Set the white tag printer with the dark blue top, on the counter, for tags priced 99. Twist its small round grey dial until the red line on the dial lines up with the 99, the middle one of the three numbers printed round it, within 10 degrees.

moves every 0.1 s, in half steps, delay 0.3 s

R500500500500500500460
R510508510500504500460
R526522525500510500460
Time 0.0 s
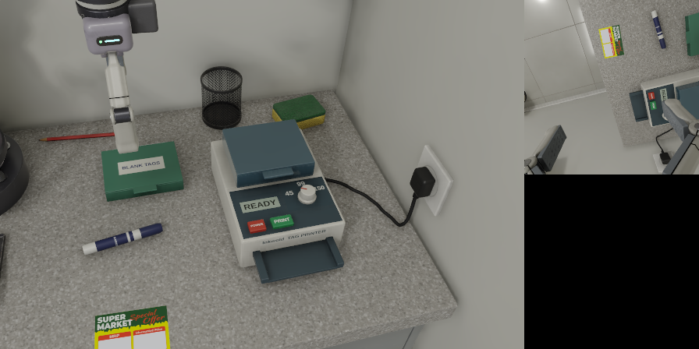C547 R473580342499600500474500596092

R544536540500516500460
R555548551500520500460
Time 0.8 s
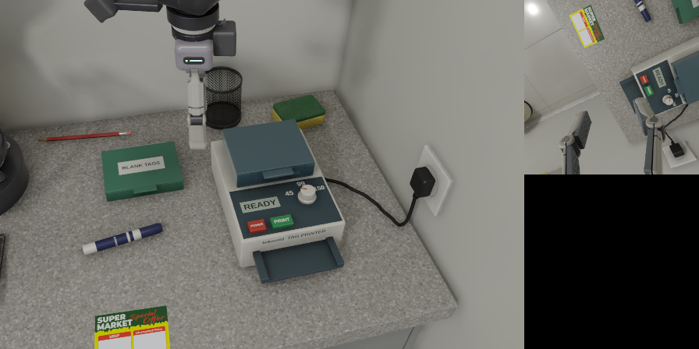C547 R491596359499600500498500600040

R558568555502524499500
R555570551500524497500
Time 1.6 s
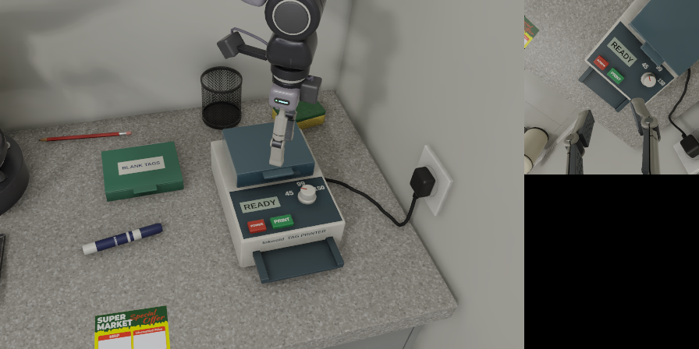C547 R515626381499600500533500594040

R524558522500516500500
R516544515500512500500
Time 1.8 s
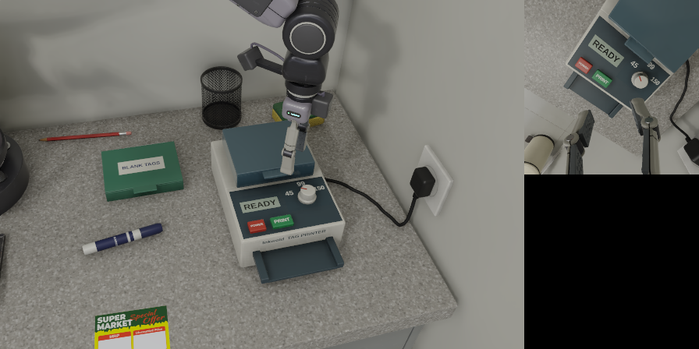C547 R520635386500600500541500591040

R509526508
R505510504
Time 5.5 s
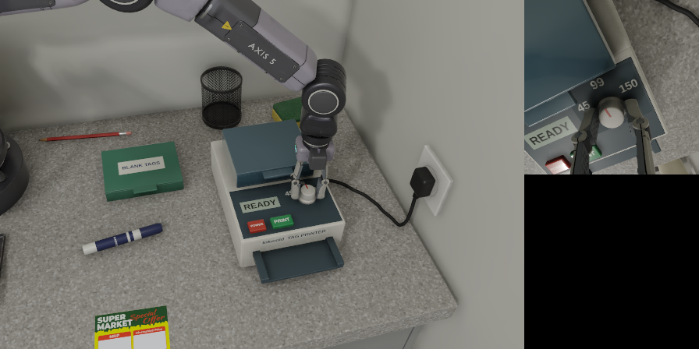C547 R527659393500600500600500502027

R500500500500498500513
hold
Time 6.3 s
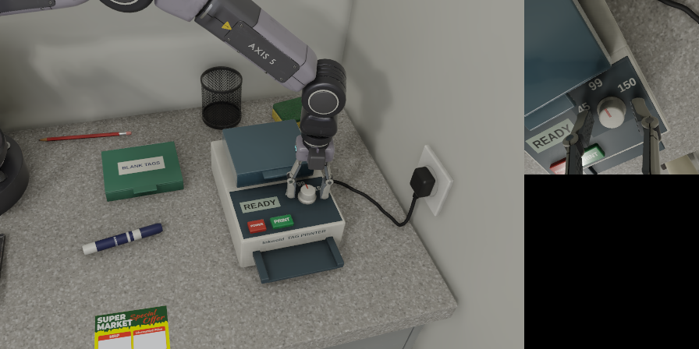C547 R527659393500600500600500501040

R500454503
R498428504
R495408506500500500540
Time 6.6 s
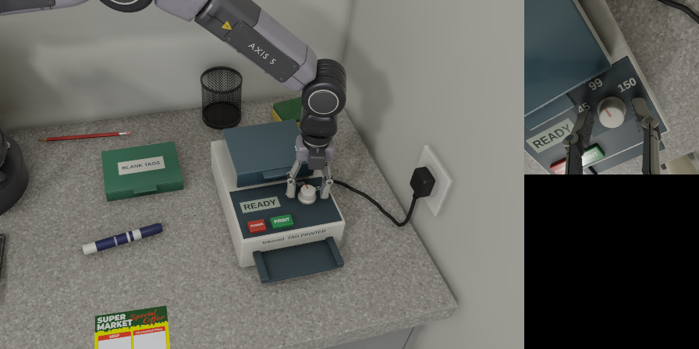C547 R527658393500600500600500501040

R488408514500500500540
R482418523500500500540
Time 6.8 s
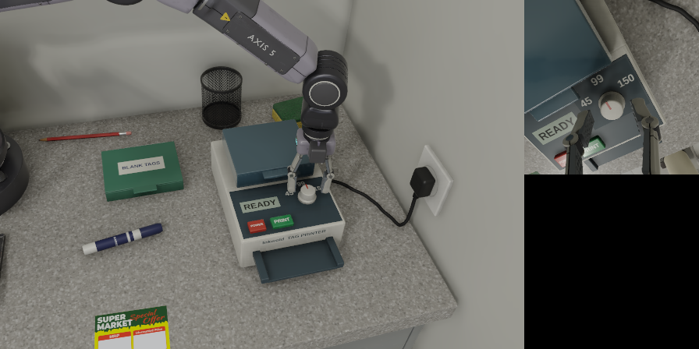C547 R527650394500600500600500501040

R479440525500500500540
R479460523500500500538
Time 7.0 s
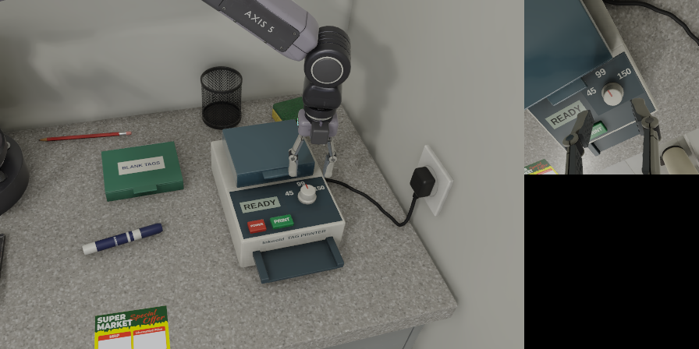C547 R526642394500600500600500501043

R488480514
hold
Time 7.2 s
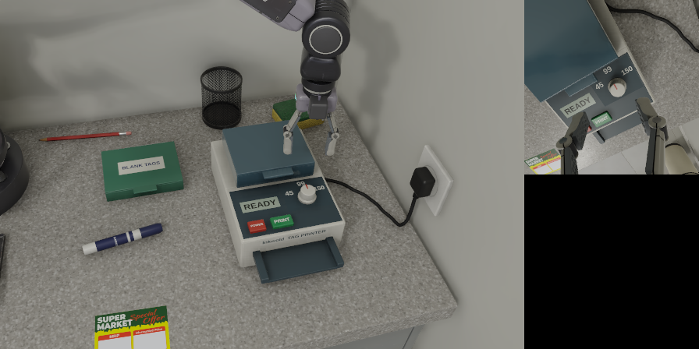C547 R524634397500600500600500501058

hold
hold
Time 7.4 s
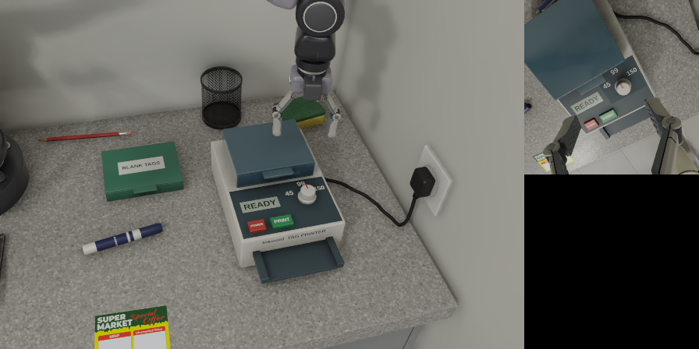C547 R522631399500600500600500501075

hold
hold
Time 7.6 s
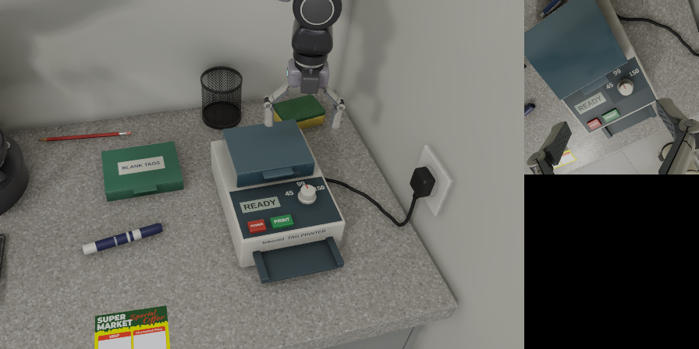C547 R521630399500600500600500501091

hold
hold
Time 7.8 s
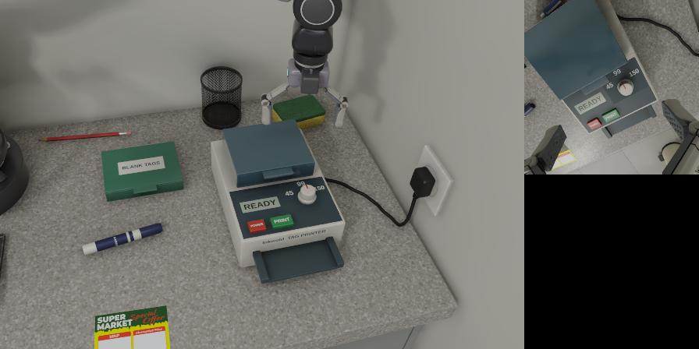C547 R521630399500600500600500501092

hold
hold
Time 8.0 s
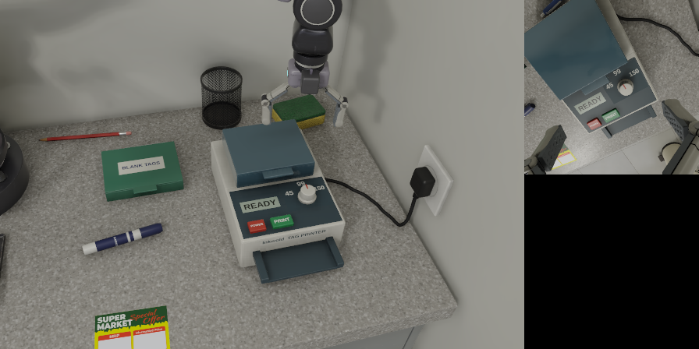C547 R521631399500600500600500501092

hold
hold
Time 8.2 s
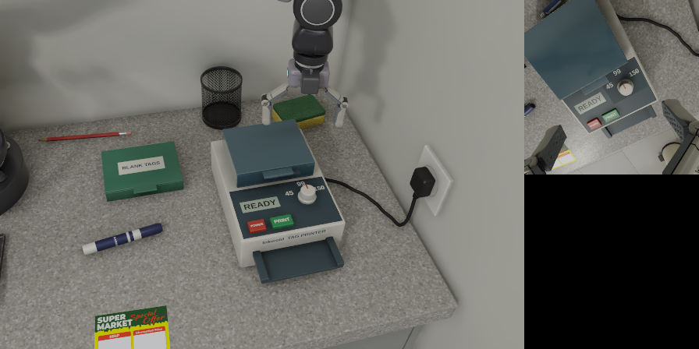C547 R521631399500600500600500501092

hold
hold
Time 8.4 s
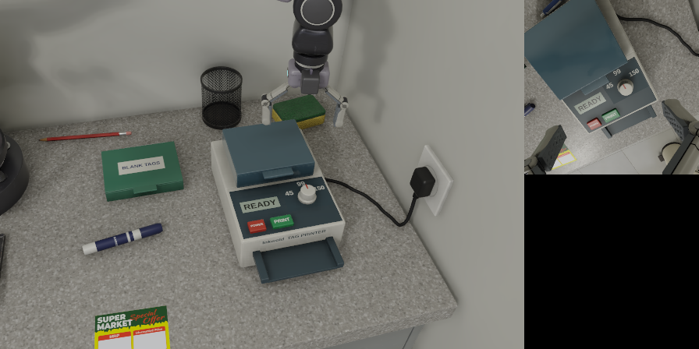C547 R521631399500600500600500501092

done
